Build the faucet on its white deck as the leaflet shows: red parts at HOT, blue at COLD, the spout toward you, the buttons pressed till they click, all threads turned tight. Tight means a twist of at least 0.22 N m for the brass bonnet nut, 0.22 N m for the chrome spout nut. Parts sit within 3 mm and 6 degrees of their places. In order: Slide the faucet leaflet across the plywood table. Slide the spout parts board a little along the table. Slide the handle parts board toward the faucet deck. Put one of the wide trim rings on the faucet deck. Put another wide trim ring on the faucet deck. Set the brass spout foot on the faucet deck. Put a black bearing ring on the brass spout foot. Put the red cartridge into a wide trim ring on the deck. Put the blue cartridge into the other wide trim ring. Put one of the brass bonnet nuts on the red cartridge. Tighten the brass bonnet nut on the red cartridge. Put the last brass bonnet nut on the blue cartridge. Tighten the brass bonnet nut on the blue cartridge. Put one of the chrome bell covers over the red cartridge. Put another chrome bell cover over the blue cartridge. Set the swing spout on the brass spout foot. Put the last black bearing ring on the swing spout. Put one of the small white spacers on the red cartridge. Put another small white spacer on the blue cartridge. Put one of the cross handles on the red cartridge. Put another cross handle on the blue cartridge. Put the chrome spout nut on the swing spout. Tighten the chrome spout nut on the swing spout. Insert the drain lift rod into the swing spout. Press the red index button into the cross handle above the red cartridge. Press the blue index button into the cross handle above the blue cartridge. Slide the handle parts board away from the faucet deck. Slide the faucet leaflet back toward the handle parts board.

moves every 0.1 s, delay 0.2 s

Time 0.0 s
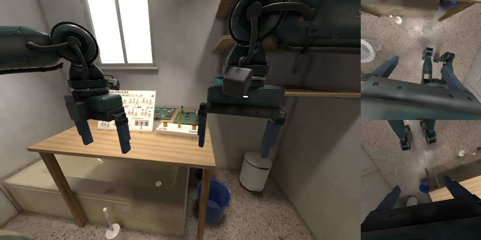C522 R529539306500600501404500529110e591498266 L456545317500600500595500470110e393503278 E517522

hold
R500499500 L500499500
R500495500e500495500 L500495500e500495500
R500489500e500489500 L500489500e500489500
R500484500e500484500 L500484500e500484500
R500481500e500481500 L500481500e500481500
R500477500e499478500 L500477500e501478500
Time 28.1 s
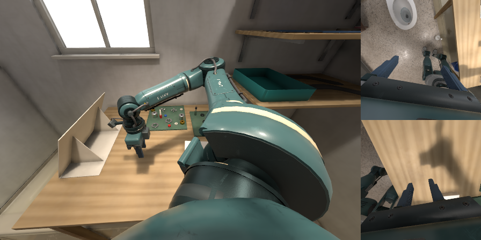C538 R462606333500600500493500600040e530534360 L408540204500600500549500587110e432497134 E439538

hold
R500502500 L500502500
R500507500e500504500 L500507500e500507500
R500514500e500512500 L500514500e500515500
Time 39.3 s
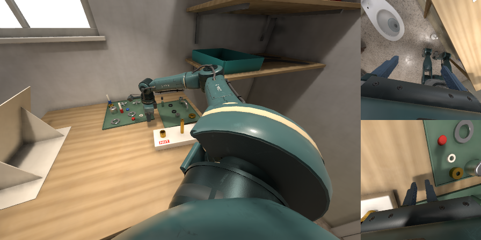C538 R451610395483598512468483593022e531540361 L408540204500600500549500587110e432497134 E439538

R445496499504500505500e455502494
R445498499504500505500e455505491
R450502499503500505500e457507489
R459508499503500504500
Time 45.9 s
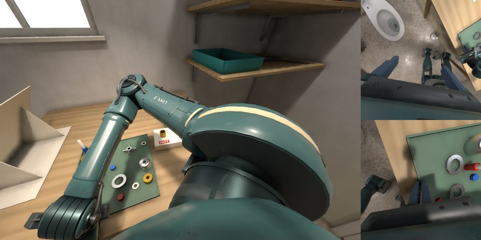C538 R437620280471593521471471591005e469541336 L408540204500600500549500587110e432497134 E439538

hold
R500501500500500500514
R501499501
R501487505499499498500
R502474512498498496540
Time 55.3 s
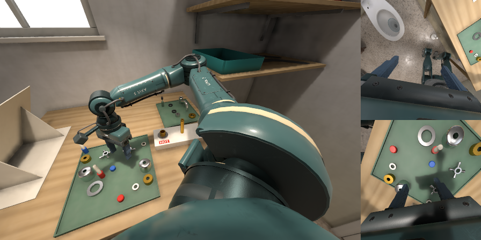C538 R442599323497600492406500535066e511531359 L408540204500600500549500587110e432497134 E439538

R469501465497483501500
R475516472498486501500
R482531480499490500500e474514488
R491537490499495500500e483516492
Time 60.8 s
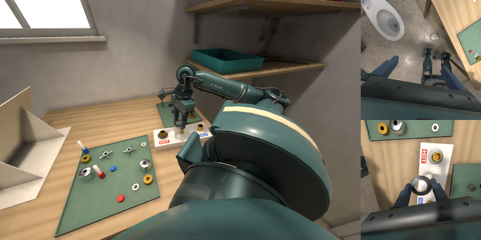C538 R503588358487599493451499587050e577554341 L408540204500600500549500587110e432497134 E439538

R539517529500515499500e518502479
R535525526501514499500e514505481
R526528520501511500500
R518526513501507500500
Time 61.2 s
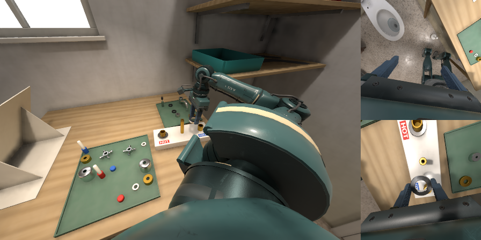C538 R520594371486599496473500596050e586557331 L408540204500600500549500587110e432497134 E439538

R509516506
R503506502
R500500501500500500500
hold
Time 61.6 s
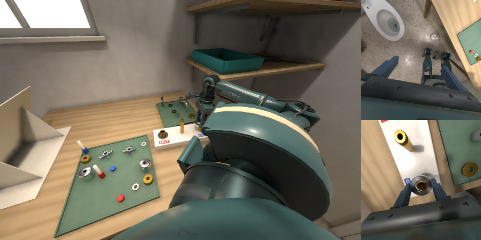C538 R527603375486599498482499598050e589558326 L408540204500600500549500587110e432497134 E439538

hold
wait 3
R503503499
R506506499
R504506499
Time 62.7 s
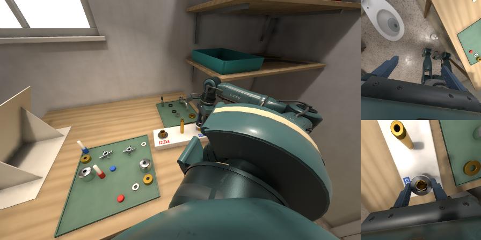C538 R528605375486599498482499598050e590558325 L408540204500600500549500587110e432497134 E439538

hold
hold
R501508500e500505498
R500516500
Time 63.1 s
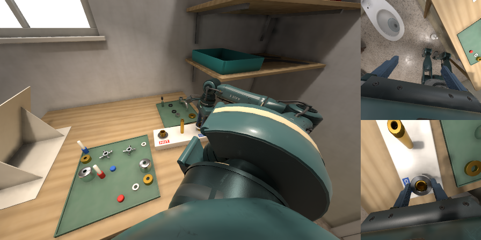C538 R528607375486599498482499598050e590558325 L408540204500600500549500587110e432497134 E439538

R500516500500500501500
R500511500
R500506500
hold
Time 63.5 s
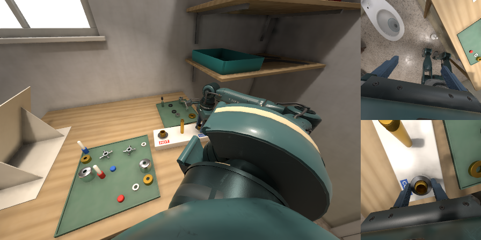C538 R528612375485599498482499598050e590560324 L408540204500600500549500587110e432497134 E439538

hold
R500501500500500500510
R500497500
R500483501
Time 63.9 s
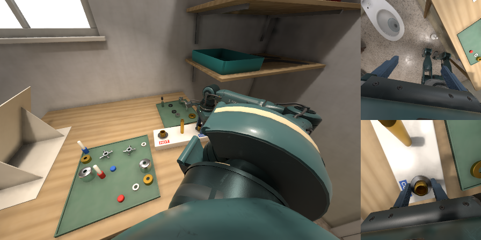C538 R528613375485599498482499598050e590560324 L408540204500600500549500587110e432497134 E439538

R499470505e497499505
R496475521500500498500e488496519
R493488540501501496500
R491498551501501495500
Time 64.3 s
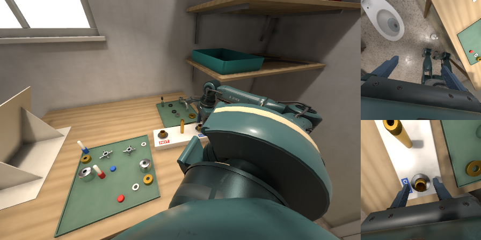C538 R528606376485599498482499598060e590559325 L408540204500600500549500587110e432497134 E439538

R491503553501500494500
R491506553501500494500
R492509552502500495500
R493513545502500496500
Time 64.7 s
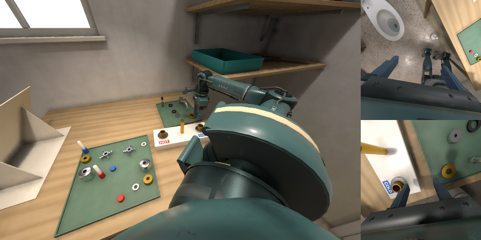C538 R525604396492600499482500598060e578552340 L408540204500600500549500587110e432497134 E439538

R495516534502500496500
R498511518
R500504506
hold
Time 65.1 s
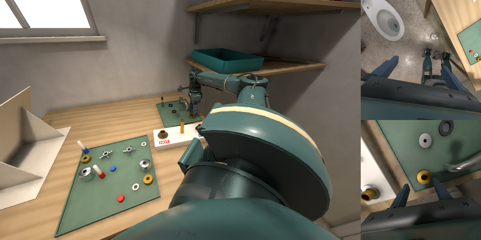C538 R522609415499600500483500598060e562545352 L408540204500600500549500587110e432497134 E439538

hold
hold
hold
hold
R500513499
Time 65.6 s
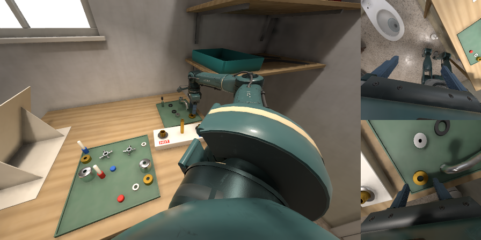C538 R522610416500600501483499598060e561545353 L408540204500600500549500587110e432497134 E439538

R500526499
R500526500
R500519500
R500510500
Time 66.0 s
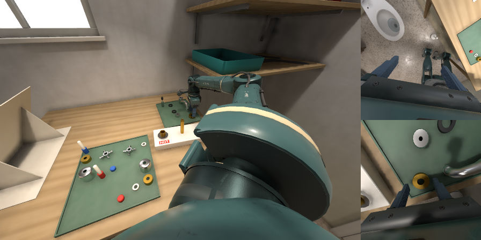C538 R522617416500600501483499598060e560545353 L408540204500600500549500587110e432497134 E439538

hold
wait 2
R500500500500500500460
R500500500499500500460
R500500500499500500460
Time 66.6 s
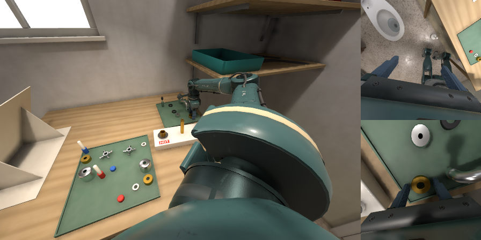C538 R522620416500600501483499598060e559545354 L408540204500600500549500587110e432497134 E439538

R500500500500500500460
R500500500500501500490
R500500500500501500490
R500500500500500500490
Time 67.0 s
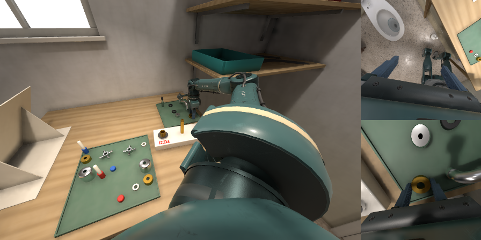C538 R522620416500600500483500598047e559545354 L408540204500600500549500587110e432497134 E439538

hold
hold
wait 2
R498487497
R496474492
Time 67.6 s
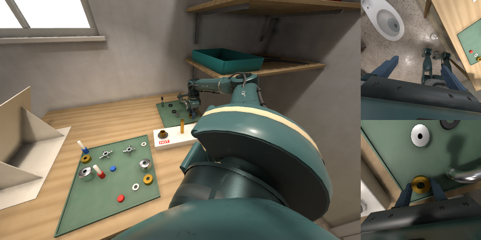C538 R522620416500600500483500599047e559545354 L408540204500600500549500587110e432497134 E439538

R492467482
R489467472
R486470466e519508487
R485473464500500500500e515509490
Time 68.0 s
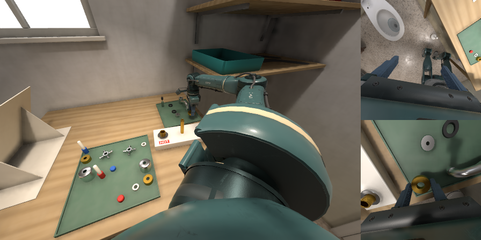C538 R519609411499600501483499599047e563545351 L408540204500600500549500587110e432497134 E439538

R484474463e511508492
R484474462
R484475462
R484476462
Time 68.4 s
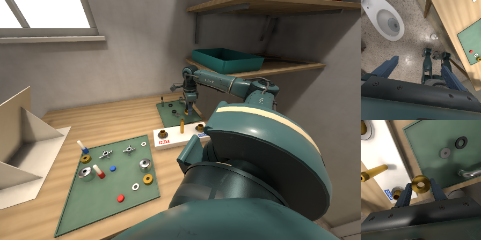C538 R513597395499600501483499599047e570548347 L408540204500600500549500587110e432497134 E439538

R483478460
R483482460
R485493467
R489503475
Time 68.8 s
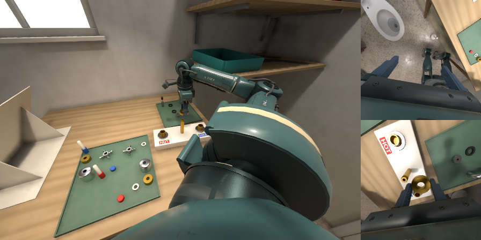C538 R506587378500600501483498599047e572549345 L408540204500600500549500587110e432497134 E439538

R494505486
hold
hold
hold
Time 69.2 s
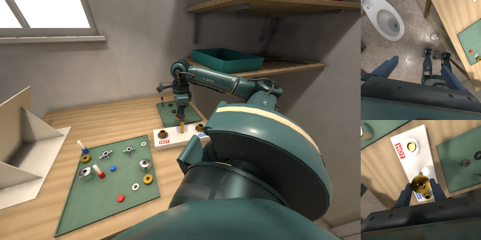C538 R502588369500600501483499599047e572549346 L408540204500600500549500587110e432497134 E439538

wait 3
R504503500e503506497
R508505500500500501500
R506505500
R502505500
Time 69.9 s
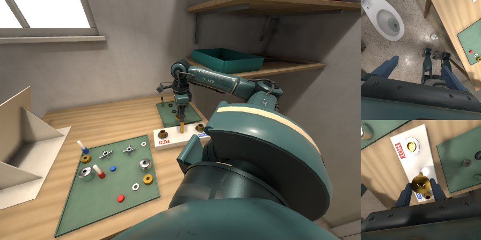C538 R503588369500600501483499599047e573550345 L408540204500600500549500587110e432497134 E439538

R500505500
R500505500
R500503499
hold
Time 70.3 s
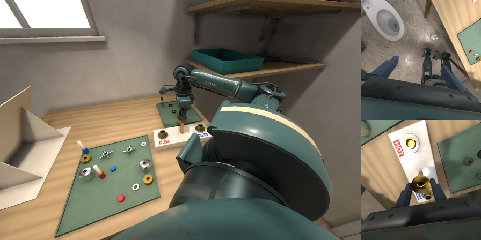C538 R504591370499600501483499599047e574551344 L408540204500600500549500587110e432497134 E439538

hold
hold
R500504500
R500508500
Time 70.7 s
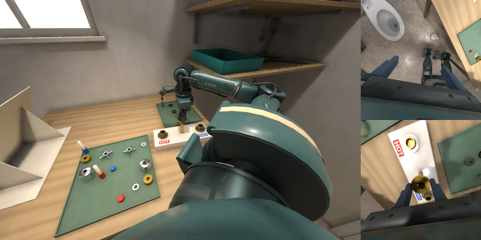C538 R504592369499600501483499599047e574551344 L408540204500600500549500587110e432497134 E439538

R500507500
hold
hold
R500499500
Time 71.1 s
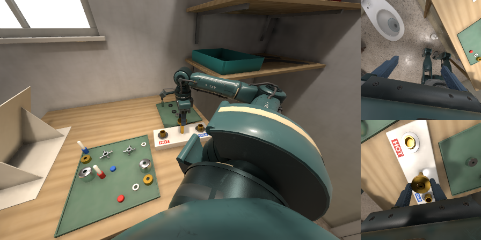C538 R504594369499600500483499599047e575551343 L408540204500600500549500587110e432497134 E439538

R500501500
R500509500
R500518500
R500523500
R500524500
R500524500
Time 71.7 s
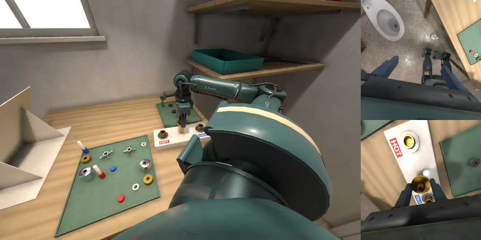C538 R504598369499600501483499599047e575551343 L408540204500600500549500587110e432497134 E439538

R500523500
R500518500e498501501
R500513500e498502501
R500506500e499503500
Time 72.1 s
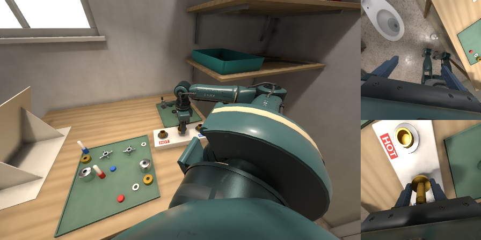C538 R504609369499600501483499599047e575550343 L408540204500600500549500587110e432497134 E439538

R500502500e500500500
hold
hold
R500501500500500500510
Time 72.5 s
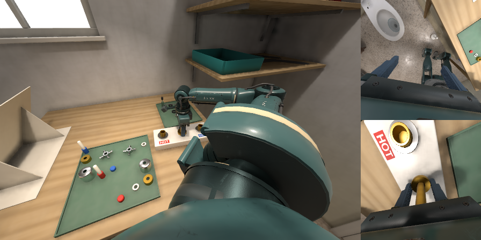C538 R504613370499600501483499599047e575551343 L408540204500600500549500587110e432497134 E439538

hold
R500500500
hold
R500497500
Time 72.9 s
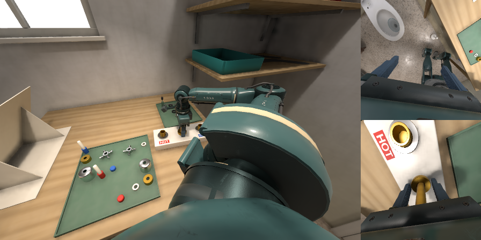C538 R504613370499600500483499599056e575550343 L408540204500600500549500587110e432497134 E439538

R500484500
R500468501500500500489
R499456502500501500500
R498452506500503501500e495500504
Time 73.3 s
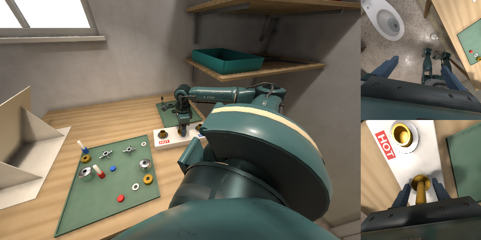C538 R504610370499600501483499599057e575550343 L408540204500600500549500587110e432497134 E439538

R496459517500507502500e490498508
R493472528499511503500e486494511
R491493537499515504500e485494511
R490510542500517505500
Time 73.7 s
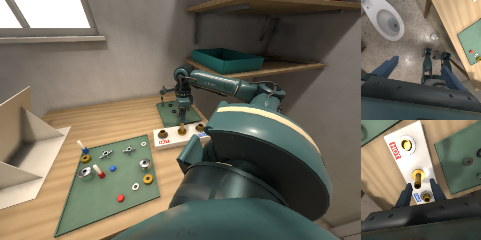C538 R503590373497600501488499599046e573550345 L408540204500600500549500587110e432497134 E439538

R490518543501518505500
R489521544501518505500
R489522544502518505500
R490522544502518505500
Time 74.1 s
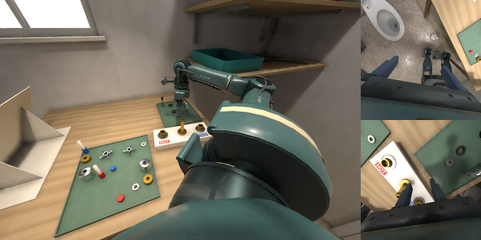C538 R499592390490600501513500599046e567547349 L408540204500600500549500587110e432497134 E439538

R490521545503518505500
R490522545503518505500
R490523545503518505500
R491524544504517505500
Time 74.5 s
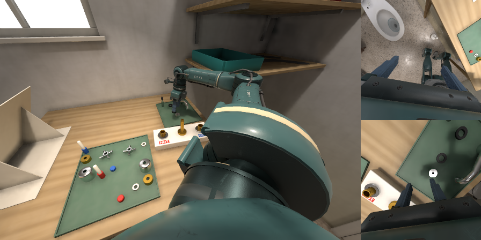C538 R495601409484598506539500592046e558543354 L408540204500600500549500587110e432497134 E439538

R492525537504514504500
R494525528503511502500
R497516516502506501500
R500506506
